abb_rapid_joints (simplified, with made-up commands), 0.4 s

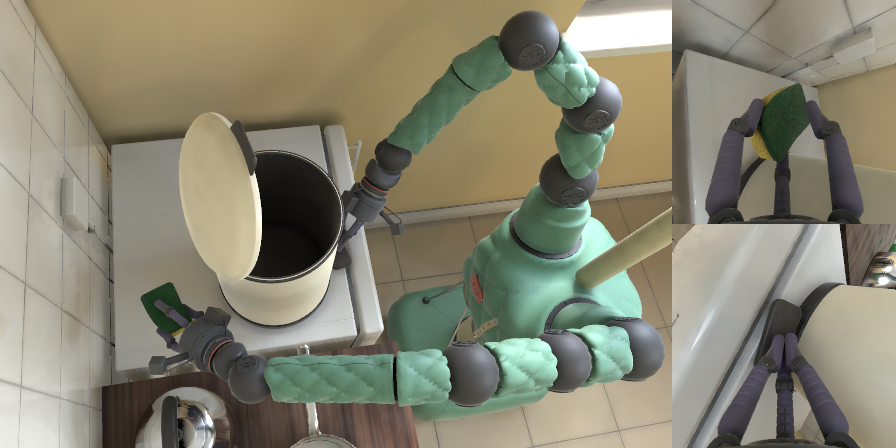R joints 16 5 35 110 81 22 -82, 513 -166 31, 50 51 -70, 8 78 62, 5. L joints -5 71 -7 43 39 37 -167, 876 -20 161, 59 -64 -48, 29 -39 87, 55. Torso joints 153. Camera 698 272 1236, -14 -37 -92, -98 17 8
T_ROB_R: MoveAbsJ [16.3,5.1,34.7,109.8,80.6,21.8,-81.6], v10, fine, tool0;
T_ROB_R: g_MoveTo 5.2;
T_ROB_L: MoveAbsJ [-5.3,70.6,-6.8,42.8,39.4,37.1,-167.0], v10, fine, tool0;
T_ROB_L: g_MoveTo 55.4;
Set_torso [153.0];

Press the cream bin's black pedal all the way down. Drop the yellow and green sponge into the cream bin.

T_ROB_R: MoveAbsJ [16.2,5.6,35.4,108.9,81.4,21.3,-82.4], v10, fine, tool0;
T_ROB_R: g_MoveTo 7.4;
T_ROB_L: MoveAbsJ [-5.3,70.8,-7.0,42.2,38.8,37.8,-166.2], v10, fine, tool0;
T_ROB_L: g_MoveTo 53.6;
